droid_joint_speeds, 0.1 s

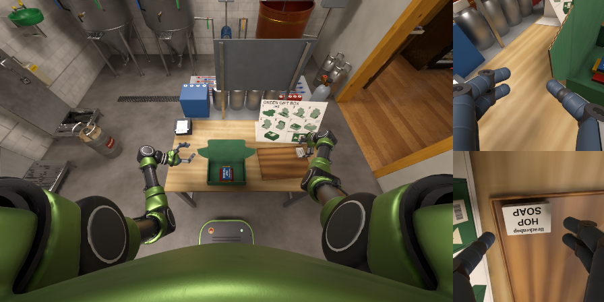R joints 34 31 47 32 -50 126, 614 -521 67, 0 0 -100, -100 -9 0, 87, tips 0 -53 145, 12 51 147, -12 52 147. L joints 25 5 85 55 -110 -14, 548 212 173, 65 -64 -41, -76 -55 -34, 46, tips 0 32 146, 12 -31 147, -12 -31 146. Torso joints 758. Base. Camera 101 -1 947, 50 0 -87, -1 -100 0

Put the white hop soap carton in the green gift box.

[-0.01, 0.01, -0.10, 0.04, 0.09, -0.06, 0.31, 0.000, 0.000, 0.000, 0.000, 0.000, 0.000, 0.000, 0.000, 0.000, 0.00, 0.00, 0.00, 0.00, 0.00, 0.00, 0.64, 0.000, 0.000, 0.000, 0.000, 0.000, 0.000, 0.000, 0.000, 0.000, 0.000, 0.000, 0.000, 0.00]
